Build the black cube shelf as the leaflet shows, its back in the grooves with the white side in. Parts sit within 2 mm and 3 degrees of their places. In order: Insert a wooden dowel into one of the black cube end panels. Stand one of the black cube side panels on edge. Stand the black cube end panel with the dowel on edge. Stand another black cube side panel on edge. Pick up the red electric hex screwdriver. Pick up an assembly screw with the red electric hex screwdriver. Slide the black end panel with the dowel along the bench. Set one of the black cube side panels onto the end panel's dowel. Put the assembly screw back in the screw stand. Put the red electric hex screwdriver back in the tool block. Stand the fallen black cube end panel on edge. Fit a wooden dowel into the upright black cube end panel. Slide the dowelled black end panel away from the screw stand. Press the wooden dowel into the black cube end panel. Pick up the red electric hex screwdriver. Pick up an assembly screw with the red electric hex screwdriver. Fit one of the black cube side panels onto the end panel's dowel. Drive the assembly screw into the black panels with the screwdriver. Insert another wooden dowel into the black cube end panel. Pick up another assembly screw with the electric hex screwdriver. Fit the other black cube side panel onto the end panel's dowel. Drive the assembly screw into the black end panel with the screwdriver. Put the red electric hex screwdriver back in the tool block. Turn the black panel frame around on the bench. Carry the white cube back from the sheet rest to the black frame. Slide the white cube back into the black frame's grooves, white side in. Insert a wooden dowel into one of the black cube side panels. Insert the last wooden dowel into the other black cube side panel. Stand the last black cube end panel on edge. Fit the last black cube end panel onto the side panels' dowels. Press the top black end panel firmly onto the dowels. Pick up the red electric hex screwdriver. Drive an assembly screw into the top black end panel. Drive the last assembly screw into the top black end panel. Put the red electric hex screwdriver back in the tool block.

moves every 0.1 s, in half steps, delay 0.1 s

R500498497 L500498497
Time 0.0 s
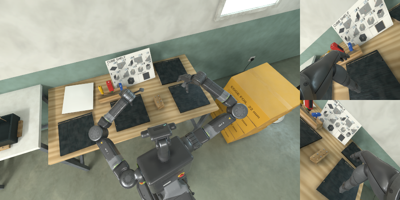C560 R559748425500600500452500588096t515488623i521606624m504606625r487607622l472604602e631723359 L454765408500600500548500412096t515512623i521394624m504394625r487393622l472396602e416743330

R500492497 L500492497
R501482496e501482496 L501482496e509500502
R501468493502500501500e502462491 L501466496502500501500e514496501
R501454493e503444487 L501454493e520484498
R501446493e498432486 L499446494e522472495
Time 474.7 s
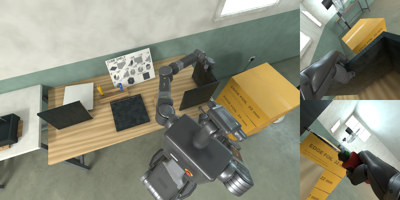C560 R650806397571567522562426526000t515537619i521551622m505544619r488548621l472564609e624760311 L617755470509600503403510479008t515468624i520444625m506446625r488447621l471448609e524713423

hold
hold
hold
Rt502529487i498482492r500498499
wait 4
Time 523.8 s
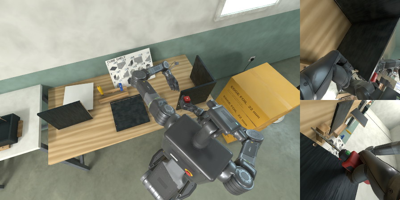C560 R560764408480500598402500480000t518538619i521552623m505544619r488547619l472561609e647733316 L551761425526503404453413484000t521456580i517450625m506456574r490460566l478462560e478711412

hold
Li500501500
Rt502528486i498479489
hold
hold
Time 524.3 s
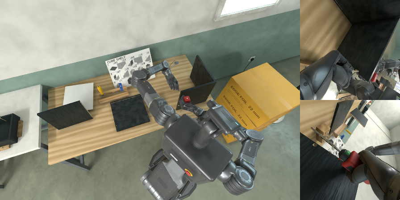C560 R560764408480500598402500480000t518538619i521552623m505544619r489547619l472561609e647733316 L551761426526503404453413484000t521456580i517452625m506456574r490460566l478462560e478711412

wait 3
R503496474 L493498518
R503496451 L487494536
R487498427 L486478543
R467498420 L490462535
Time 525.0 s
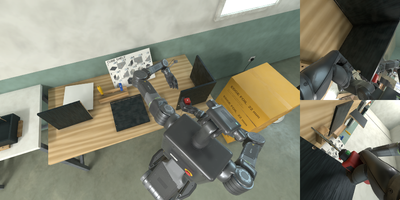C560 R560764404480500598402500480000t518539619i521551621m505544619r489547619l472561609e649736313 L550761430526503404453413484000t521456580i517453624m506456574r490460566l478462560e480712413

R455496425 L491458524
R464496443e433636402 L493466512
R481496469e450578441 L495480503
Re481524482
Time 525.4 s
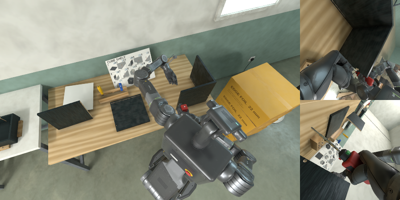C560 R554764391480500598402500480000t518539619i521551621m505544619r489547619l472561609e642760294 L548755435526503404453413484000t521456580i517453624m506456574r490460566l478462560e482712414

L503496500
L504498498
hold
Rt502527488i498480490
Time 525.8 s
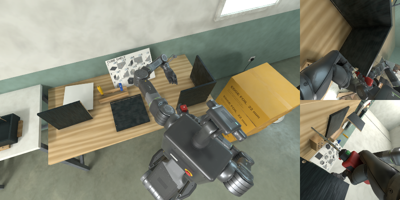C560 R553764390480500598402500480000t518539619i521551621m505544619r489547619l472561609e640763292 L548754436526503404453413484000t521456580i517453624m506456574r490460566l478462560e482711414

hold
B496504502
B490512506
B482522511
B475531515
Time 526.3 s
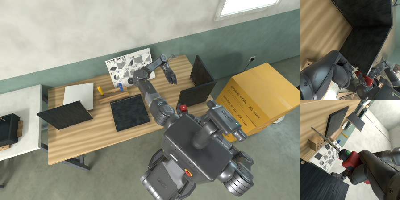C560 R551764390480500598402500480000t518538619i521551621m505543619r489547619l472561609e638763293 L546753435527503404453413484000t521456580i517453624m506456574r490460566l478462560e479712414

R491498498 B468538519
B463544522
B459549525
B457552527
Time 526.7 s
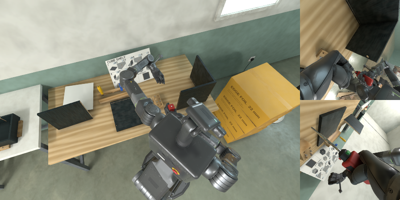C560 R526764392474500597403500474000t518538619i521551621m505543619r489547619l472561609e619763299 L519754437532503405454413482000t521456580i517453624m506456574r490460566l478462560e454711412

B455553527
B455554527
R503498497t501527487i498479489l502498500 B456552526
B460548525
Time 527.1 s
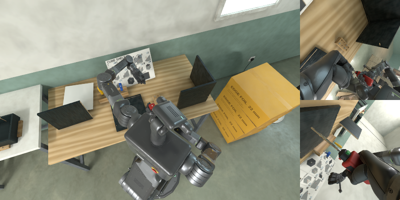C560 R491764392467500595405500467000t518538619i521551621m505543619r489547619l472561609e591763307 L480754437539503408455413478000t521456580i517453624m506456574r490460566l478462560e417711407

B463544523
B468539520
B474531516
B482522511
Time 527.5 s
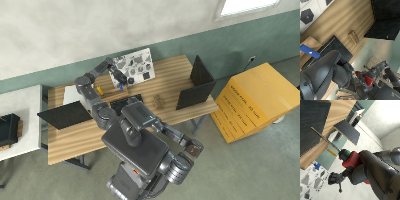C560 R463764391462500592408500462000t518538619i521550621m505543619r489547619l473562610e566762311 L450753434545503411457413475000t521456580i517453624m506456574r490460566l478462560e386711400

B489513507
hold
hold
hold
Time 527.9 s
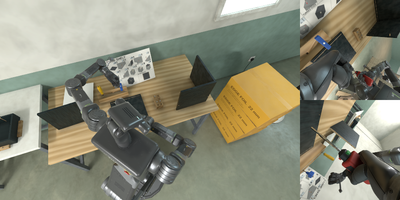C560 R450764389459500591409500459000t518538619i521550621m505543619r489547619l473562610e558762313 L435753432547503412457413474000t521456580i517453624m506456574r490460566l478462560e375711397

hold
hold
hold
hold
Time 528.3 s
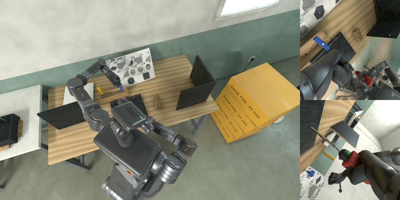C560 R451764389459500591409500459000t518538619i521550621m505543619r489547619l473562610e558762313 L436753432547503412458413474000t521456580i517453624m506456574r490460566l478462560e376711397

hold
hold
hold
hold
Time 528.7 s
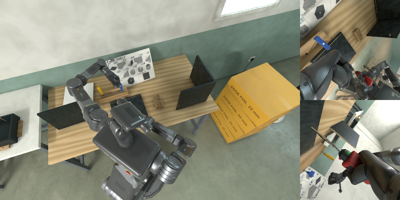C560 R451764389459500591409500459000t518538619i521550621m505543619r489547619l473562610e558762313 L436754432547503412458413474000t521456580i517453624m506456574r490460566l478462560e376711397

R517496514
R537494530500502500500t501526488i498479489l500497499
R568492555501504498500e566364587
R584494568500504497500
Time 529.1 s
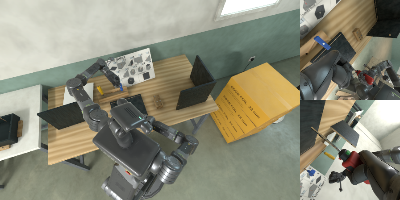C560 R453763391459499591409500459000t518538619i521550621m505543619r489547619l473561609e562755318 L435753432547503412457413474000t521456580i517453624m506456574r490460566l478462560e376711397

R593490575500504497500
R592490574500504497500
R590490573501504498500
R589490572501504498500
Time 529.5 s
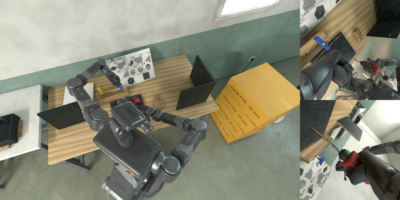C560 R470763406462500592408502462000t518538619i521550621m505543619r489547619l473561609e571729331 L436754433547503412458413474000t521456580i517453624m506456574r490460566l478462560e376711397

R589490572500506497500
R589488572500506497500
R589490572
R589490572500506500500e491488511
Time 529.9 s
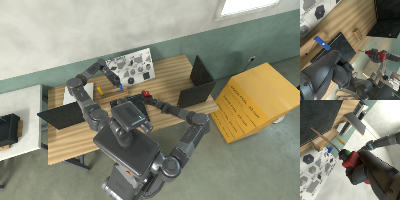C560 R487761420464499593407503465000t518538619i521550621m505543619r489547619l473561609e571716335 L436754432547503412458413474000t521456580i517453624m506456574r490460566l478462560e376711397

R587496570501506498500e487504510
R582506564501506498500
R556524542i498478488l501499500
R525538517498502499500e481542505
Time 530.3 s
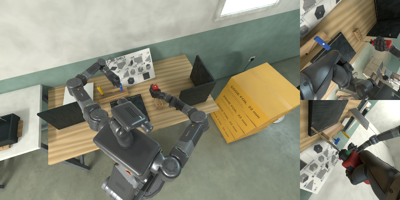C560 R502761432467498594406504467000t518538619i521550621m505543619r489547619l473561609e569715338 L436754432547503412458413474000t521456580i517453624m506456574r490460566l478462560e376711397

R503532500e489538501
hold
hold
R500496497
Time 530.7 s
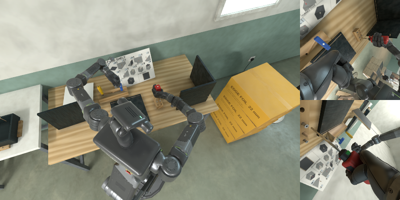C560 R507767437468499595405504468000t518538619i521550621m505543619r489547619l473562609e566720338 L436754433547503412458413474000t521456580i517453624m506456574r490460566l478462560e375711397

hold
hold
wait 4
R501498496501500498500
R501500496503500497500
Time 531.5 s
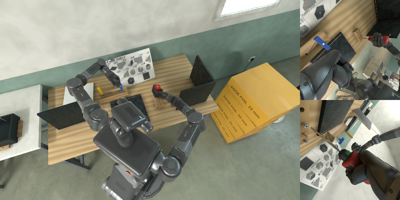C560 R507767437468499595405504468000t518538619i521550621m505543619r489547619l473562609e566720338 L436754432547503412458413474000t521456580i517453624m506456574r490460566l478462560e376711397

R501502496
R501500496501500496500
hold
hold
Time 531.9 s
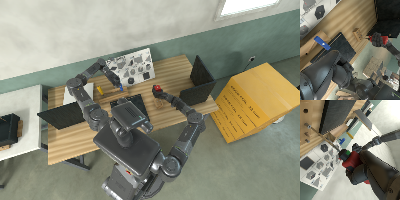C560 R507768436468498595406507468000t518538619i521550621m505543619r489547619l473562609e566721338 L436754432547503412458413474000t521456580i517453624m506456574r490460566l478462560e376711397

hold
R501496498
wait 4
R500498497500502500500
R500500497
hold
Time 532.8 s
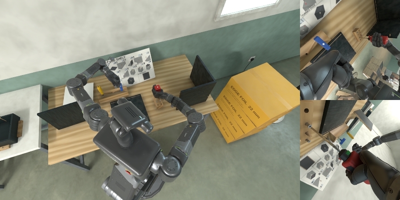C560 R507768437468498595405507469000t518538619i521550621m505543619r489547619l473562609e566721338 L436754432547503412458413474000t521456580i517453624m506456574r490460566l478462560e376711397

R501498496500500500500t501525489i498478488l500499500
R500498497
R500502497
R500504497
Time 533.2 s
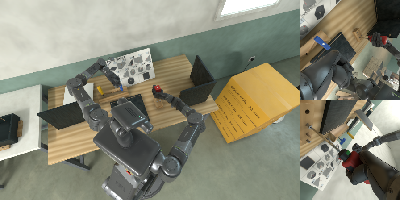C560 R507769436469498595405507469000t518538619i521550621m505543619r489547619l473562609e566721338 L436754432547503412458413474000t521456580i517453624m506456574r490460566l478462560e376711397

R501504496
R501508496
R501510496
R501512496
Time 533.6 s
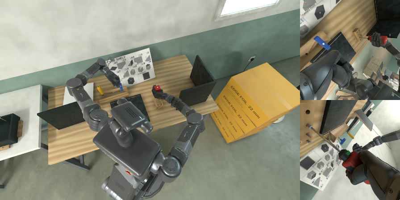C560 R507769437469498595405507469000t518538619i521550621m505543619r489547619l472562609e566722338 L436753432547503412458413474000t521456580i517453624m506456574r490460566l478462560e376711397

R501512496
hold
hold
hold
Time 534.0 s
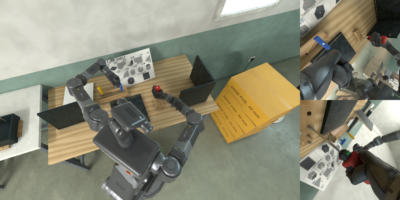C560 R507770437469498595405507469000t518538619i521550621m505543619r489547619l472562609e565722338 L436754432547503412458413474000t521456580i517453624m506456574r490460566l478462560e376711397

hold
hold
hold
hold
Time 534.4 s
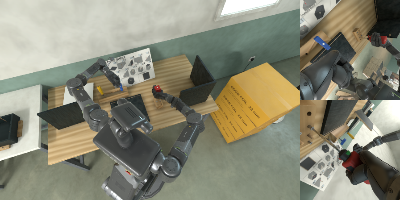C560 R507770437469499595405507469000t518538619i521550621m505543619r489547619l472562609e565722338 L436754432547503412458413474000t521456580i517453624m506456574r490460566l478462560e376712397

hold
hold
hold
hold
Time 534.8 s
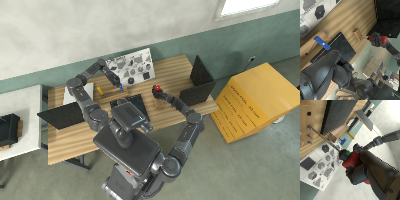C560 R507770437469499595405507469000t518538619i521550621m505543619r489547619l472562609e565722338 L436754432547503412458413474000t521456580i517453624m506456574r490460566l478462560e376712397

hold
hold
hold
R501496496
